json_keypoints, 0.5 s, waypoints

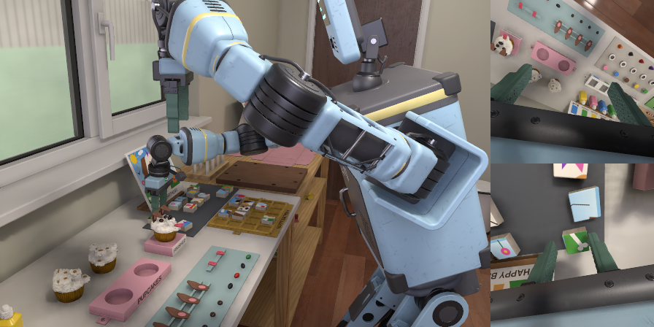R 652 -244 47, 4 -2 -100, 22 97 -1, 46. L 504 203 437, 0 0 -100, 0 100 0, 110. Base. Camera 365 1017 605, 1 -95 -30, -100 -1 2
{"right": {"points": [646.9, -242.4, 167.0, 644.6, -276.5, 47.3, 659.4, -211.9, 46.9]}, "left": {"points": [503.7, 202.7, 556.7, 504.0, 267.6, 436.7, 504.0, 137.6, 436.7]}, "base": [0.0, 0.0, 0.000]}

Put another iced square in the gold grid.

{"right": {"points": [658.7, -241.2, 160.4, 658.2, -276.2, 40.9, 672.8, -211.6, 40.3]}, "left": {"points": [503.6, 202.7, 556.7, 503.9, 267.6, 436.7, 503.9, 137.6, 436.8]}}
